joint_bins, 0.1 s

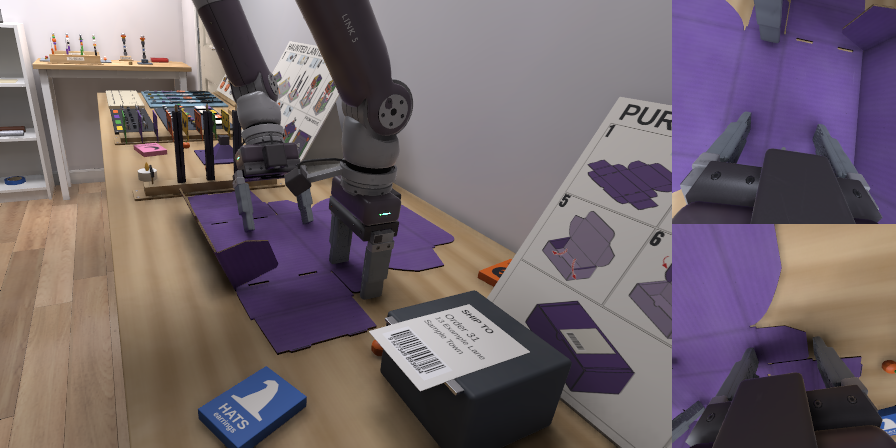R joints -6 70 7 71 6 33 0, 542 -127 15, -1 5 -100, 2 -100 -6, 80. L joints -2 58 30 68 59 39 -139, 497 54 20, 1 -53 -85, -100 -2 0, 90. Torso joints 812. Base. Camera 267 -589 318, 42 81 -40, 90 -44 6

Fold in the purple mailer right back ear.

126 127 128 129 128 128 130 216 128 128 128 128 128 128 128 244 128 128 128 128
